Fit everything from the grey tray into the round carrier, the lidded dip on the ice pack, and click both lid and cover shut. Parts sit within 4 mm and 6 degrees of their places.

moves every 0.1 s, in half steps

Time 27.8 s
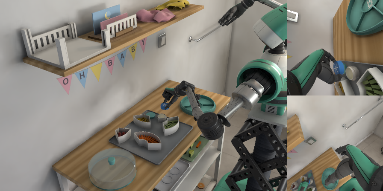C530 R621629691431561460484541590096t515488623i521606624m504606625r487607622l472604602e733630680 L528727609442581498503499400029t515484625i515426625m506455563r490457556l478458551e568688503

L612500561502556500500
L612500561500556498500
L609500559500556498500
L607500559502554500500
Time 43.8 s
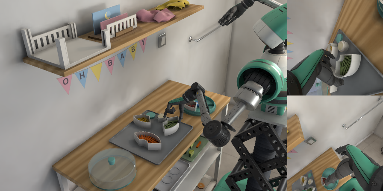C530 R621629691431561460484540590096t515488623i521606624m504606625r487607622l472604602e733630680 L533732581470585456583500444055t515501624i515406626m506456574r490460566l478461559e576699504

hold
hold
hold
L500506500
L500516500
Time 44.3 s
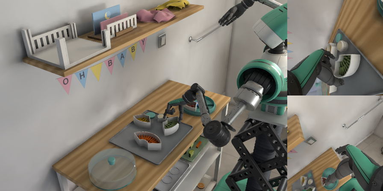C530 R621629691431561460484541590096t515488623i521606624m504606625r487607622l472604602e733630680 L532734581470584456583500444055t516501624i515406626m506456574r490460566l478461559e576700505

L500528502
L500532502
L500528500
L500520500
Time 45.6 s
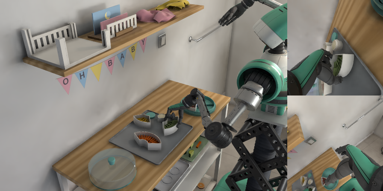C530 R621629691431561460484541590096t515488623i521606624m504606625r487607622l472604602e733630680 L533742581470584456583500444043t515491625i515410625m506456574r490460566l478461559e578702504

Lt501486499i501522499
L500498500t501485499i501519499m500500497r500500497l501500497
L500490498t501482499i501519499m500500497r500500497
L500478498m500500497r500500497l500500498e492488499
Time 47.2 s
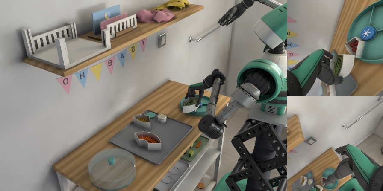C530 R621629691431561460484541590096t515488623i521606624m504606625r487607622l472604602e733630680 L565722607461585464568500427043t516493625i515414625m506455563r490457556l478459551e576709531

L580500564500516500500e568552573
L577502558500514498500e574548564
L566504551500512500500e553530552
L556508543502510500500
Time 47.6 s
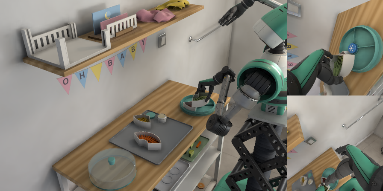C530 R621629691431561460484541590096t515488623i521606624m504606625r487607622l472604602e733630680 L579722619459585467561500421043t516493625i515414625m506455563r490457556l478459551e589718545

L543514535502508500500
L532516527
L519516516500502500500
L509514507
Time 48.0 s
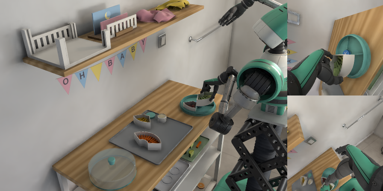C530 R621629691431561460484541590096t515488623i521606624m504606625r487607622l472604602e733630680 L588726626457585470558500418043t516493625i515414625m506455563r490457556l478459551e593719550

hold
hold
L500500500
hold
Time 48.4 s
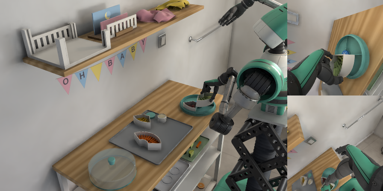C530 R621629691431561460484541590096t515488623i521606624m504606625r487607622l472604602e733630680 L588727626457585470557500418043t516493625i515414625m506455563r490457556l478459551e593719550

hold
hold
L502502500500500498500
L502510500500498498500
L500524500500498498500
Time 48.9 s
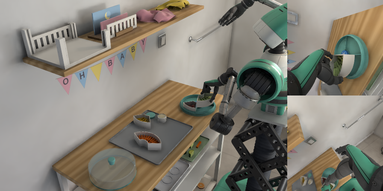C530 R621629691431561460484541590096t515488623i521606624m504606625r487607622l472604602e733630680 L588728626458585470558500418043t516493625i515414625m506455563r490457556l478459551e593720549

L500536500
L500540500
L500536500
L500532500
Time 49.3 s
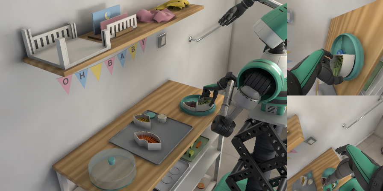C530 R621629691431561460484541590096t515488623i521606624m504606625r487607622l472604602e733630680 L588735626458585469558499419043t516493625i515414625m506455563r490457556l478459551e595721546

L502528500t499481499
L500522500
L500514500
L500506500
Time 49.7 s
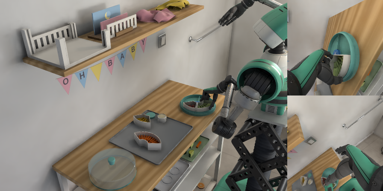C530 R621629691431561460484541590096t515488623i521606624m504606625r487607622l472604602e733630680 L588741626458585469558499419043t515493625i515414625m506455563r490457556l478459551e595721544

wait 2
Lt501491500i501509500
Lt501500500i501500500
L500498500t500501500i500499500
L500496500t500501500i500498500
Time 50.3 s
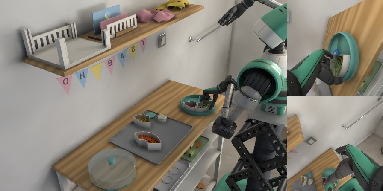C530 R621629691431561460484541590096t515488623i521606624m504606625r487607622l472604602e733630680 L588741626458585469558499419046t515495625i515412625m506455563r490457556l478459551e595721544

L500488500t499502500i499498500
L500478500t499502500i499498500
L498460498t500506500i500494500m500501504r500501504l500501501
L488446495500496500500t500505500m500501506l501502505e486490519
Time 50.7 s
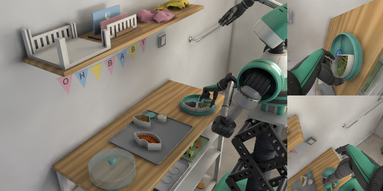C530 R621629691431561460484541590096t515488623i521606624m504606625r487607622l472604602e733630680 L588735626458585469558499419052t515499625i515407625m506456565r490458558l478459552e595721545

L457446486502486496500m500500506r500502507l500501504e479488512
L424460476505472494500m500500506l500501503
L405476470509456491500m500500505r500499503l500500502
L401488468511446489500m500501504r500500502
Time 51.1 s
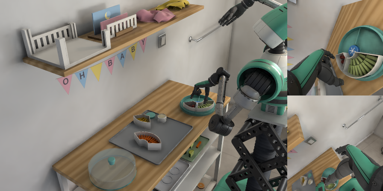C530 R621629691431561460484541590096t515488623i521606624m504606625r487607622l472604602e733630680 L573728621471589465576499435055t515501625i515405625m506456572r490459563l478460556e591719546

L401494468513440491500r500500502l501500502e509504507
L401496466513440493500m500500501r500501502e517508515
L401498466516440495500m500500501l500500502e518506519
L401500466516440495500l500500502e508500521
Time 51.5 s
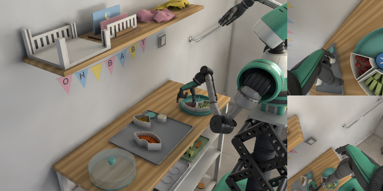C530 R621629691431561460484541590096t515488623i521606624m504606625r487607622l472604602e733630680 L553727614491594467596499472055t515501625i515405625m506457574r490459565l478461558e594720549

L401500466518440496500
L401500466518440500500
L403498464516440503500
L403498466516440505500
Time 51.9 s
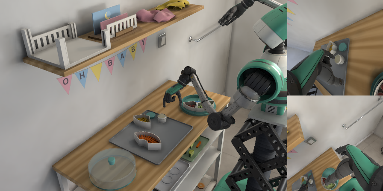C530 R621629691431561460484541590096t515488623i521606624m504606625r487607622l472604602e733630680 L533728607505597478599499515055t515501625i515405625m506457574r490460566l478461560e592718554

L405498466516440505500
L405500466517440507500
L407498466515440509500
L411500465513442511500
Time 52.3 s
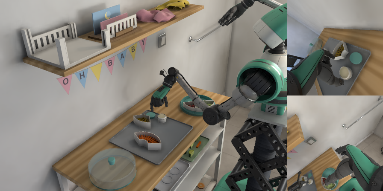C530 R621629691431561460484540590096t515488623i521606624m504606625r487607622l472604602e733630680 L514728601507599491584499555055t515501625i515405625m506457574r490460566l478461560e586712560

L419500469511448511500
L425502472509454511500
L430504478507462509500
L436510479505472508500
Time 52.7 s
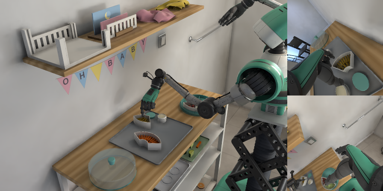C530 R621629691431561460484540590096t515488623i521606624m504606625r487607622l472604602e733630680 L500728596503600498565500576055t515501625i515405625m506457574r490460566l478461560e579705565

L448516482502482506500
L463520485502490504500
L481520492
L494516497
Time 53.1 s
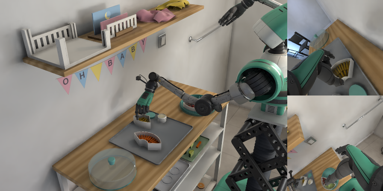C530 R621629691431561460484541590096t515488623i521606624m504606625r487607622l472604602e733630680 L492733593500600500558500581055t515501625i515405625m506457574r490460566l478461560e575701566

L498510500
hold
hold
hold
L502506502
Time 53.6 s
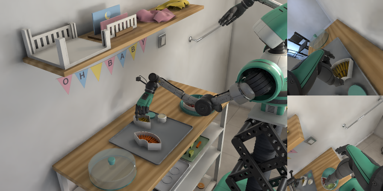C530 R621629691431561460484541590096t515488623i521606624m504606625r487607622l472604602e733630680 L492734593500600500558500581055t515501625i515405625m506457574r490460566l478461560e576701566

L504514504498498500500
L502526504
L500530502498500500500
L500528500
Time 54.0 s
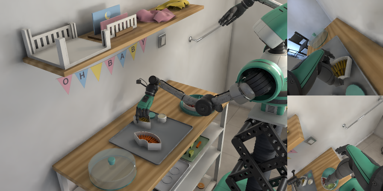C530 R621629691431561460484541590096t515488623i521606624m504606625r487607622l472604602e733630680 L492738594500600499558501582055t515501625i515405625m506457574r490460566l478461560e576701566

L500520500
hold
hold
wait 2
L502500500t500499500i500503500
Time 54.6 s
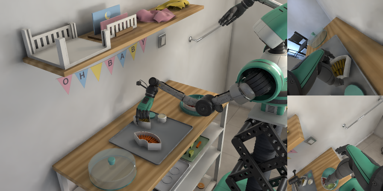C530 R621629691431561460484541590096t515488623i521606624m504606625r487607622l472604602e733630680 L492741594500600499558501582055t515501625i515405625m506457574r490460566l478461560e577702566

Lt500493500i500508500
Lt501489500i500512500
L502500498t500490500i500512500
Lt500495500i500499500
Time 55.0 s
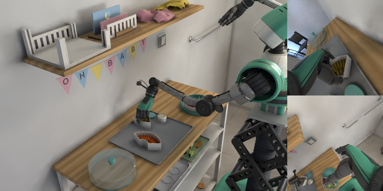C530 R621629691431561460484541590096t515488623i521606624m504606625r487607622l472604602e733630680 L492741594500600499558501582044t515494625i515414625m506457574r490460566l478461560e577702566

Li500506500m500500499l501500499
L500500500t500489500i501513500m500500497r500500497l501500498
L500498500t501484499i502520499l501500497
L500490500i502518499m500500497r500500497
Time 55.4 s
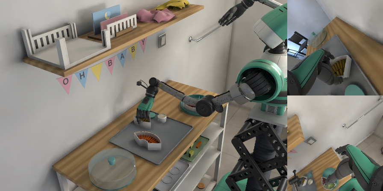C530 R621629691431561460484541590096t515488623i521606624m504606625r487607622l472604602e733630680 L492741593500600499558501582043t515494625i516415626m506457572r490460563l479460557e577702566

L500476500t501482499i501518498m500500497r500500497l501500498
L504452502502506500500m500500497l501500498e493498493
L510434505500514500500m500500497r500500497l500500498
L529430516500534500500m500500497l500500498
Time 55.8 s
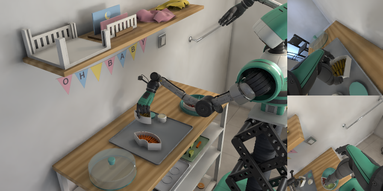C530 R621629691431561460484541590096t515488623i521606624m504606625r487607622l472604602e733630680 L493733594500600499561501579043t515494625i515415625m506457568r490460561l479460555e576702565

L546436524500550500500m500500497r500499497l500500498
L559452531500562500500
L563468535500568502500m500500497r500499498l500499498
L565484535500572502500e524538446
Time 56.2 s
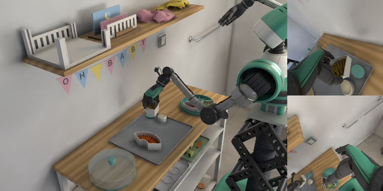C530 R621629691431561460483541590096t515488623i521606624m504606625r487607622l472604602e733630680 L506722601499600499591501542043t515494625i515415625m506457564r490459558l479460552e582710559

L567492534500572500500e513530435
L567498536500572498500m500499499r500499499l500499499e513524443
L567500536500570500500e518522454
L567498538502570500500
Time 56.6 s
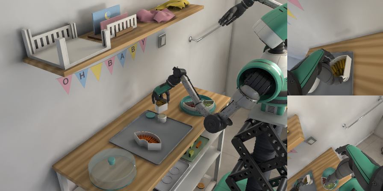C530 R621629691431561460484541590096t515488623i521606624m504606625r487607622l472604602e733630680 L518722608499600499600501498043t515494625i515415625m506456563r490458557l478459551e585716547

L567498538502572500500m500499500r499499499
L565498537500572500500
L565498537500570500500
L565498537500570498500
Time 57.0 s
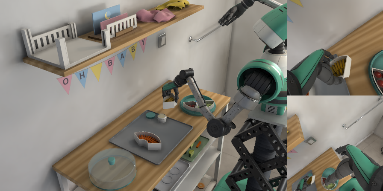C530 R621629691431561460484541590096t515488623i521606624m504606625r487607622l472604602e733630680 L534722616499600499583501444044t515494625i515415625m506455563r490457556l478459551e588718540

L565498537502572498500
L565498537502572498500
L565500537502570500500
L565498537500570500500
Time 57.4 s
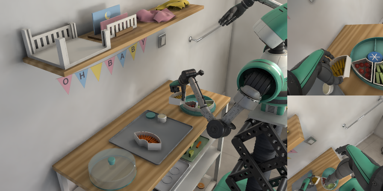C530 R621629691431561460484541590096t515488623i521606624m504606625r487607622l472604602e733630680 L548722624499600500544500410044t515494625i515415625m506455563r490457556l478459551e588718538

L565498537500570498500
L563498539500572498500
L563498539502572498500
L565498539500570500500
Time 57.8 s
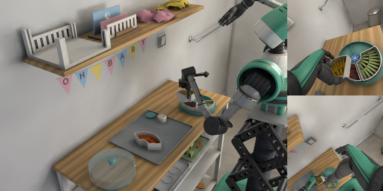C530 R621629691431561460484541590096t515488623i521606624m504606625r487607622l472604602e733630680 L562722632500600500494500400044t515494625i515415625m506455563r490457556l478459551e584716541

L565498539500570500500
L563498537500570498500
L561498537500568498500
L559498535500564500500
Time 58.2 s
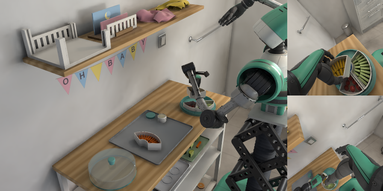C530 R621629691431561460484540590096t515488623i521606624m504606625r487607622l472604602e733630680 L575722639500600499447499415044t515494625i515415625m506455563r490457556l478459551e581712550

L557500531500558500500e479472542
L557504531500550500500e470466531
L555506532500540500500e476468530
L551510528500528498500e488478525
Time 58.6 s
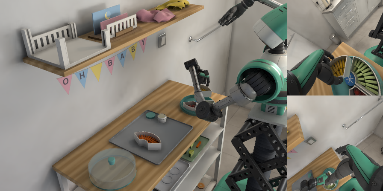C530 R621629691431561460484540590096t515488623i521606624m504606625r487607622l472604602e733630680 L587723646499600499422499438044t515494625i515415625m506455563r490457556l478459551e576706558

L542514523500518498500e493484517
L527518514e497494508
L513516507
L504510502502500500500
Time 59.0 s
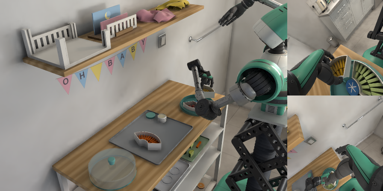C530 R621629691431561460484541590096t515488623i521606624m504606625r487607622l472604602e733630680 L592726649500600499418499442044t515494625i515415625m506455563r490457556l478459551e576704560

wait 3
Lt500482499
hold
hold
L500504500498502500500
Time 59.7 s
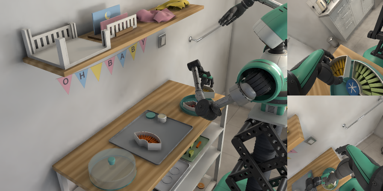C530 R621629691431561460484541590096t515488623i521606624m504606625r487607622l472604602e733630680 L592727649500600500418500442044t515494625i515415625m506455563r490457556l478459551e576705560

L502512500e492492499
L502524500
L500536500
L500540500
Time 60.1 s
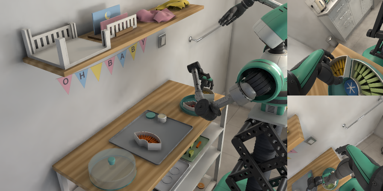C530 R621629691431561460484541590096t515488623i521606624m504606625r487607622l472604602e733630680 L592732649500600499418499443044t515494625i515415625m506455563r490457556l478459551e576704559

L500534500
L500530500
L500528500
L500522500
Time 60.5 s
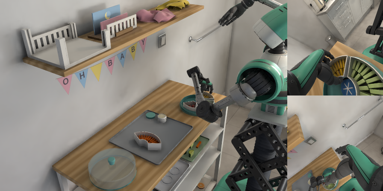C530 R621629691431561460484541590096t515488623i521606624m504606625r487607622l472604602e733630680 L592738649500600499418499443044t515494625i515415625m506455563r490457556l478459551e577706558

L500514500
L500506500
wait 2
Lt500486499i501513499
Lt500495500i500504500
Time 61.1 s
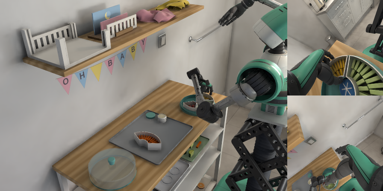C530 R621629691431561460484541590096t515488623i521606624m504606625r487607622l472604602e733630680 L592741649500600499418499443044t515494624i515415625m506455563r490457556l478459551e577707558

Lt500501500i500499500
L500496500t500501500i500499500
L500488498t500502500i500499500
L500474498t500502500i500498500
L496456494t500506500i500493500m500501502r500501501l500501501
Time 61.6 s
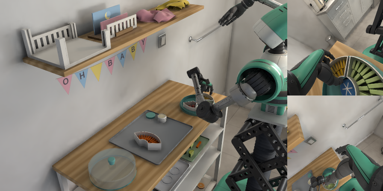C530 R621629691431561460484541590096t515488623i521606624m504606625r487607622l472604602e733630680 L592738649500600499418499443048t514496624i515412625m506455563r490457556l478459551e577706558

L487444485500500502500i500493500m500501505r501503503l501502503
L464448459502498504500t500503500m500502507r500502506l501502505
L440464431504496504500m500501507r500501504
L426482414508492505500m500500506r500500503
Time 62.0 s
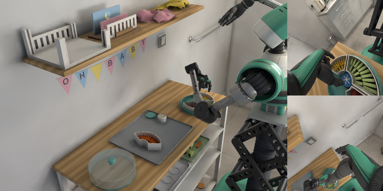C530 R621629691431560460483541590096t515488623i521606624m504606625r487607622l472604602e733630680 L585728641497600501419498442055t514501624i515406625m506457570r490460561l479461556e573704551

L422494410513490507500r500500502l500500502
L422500412513490509500r500500502
L424502412513490511500m500500501r500500502l500500502
L424502412513490511500r500500502
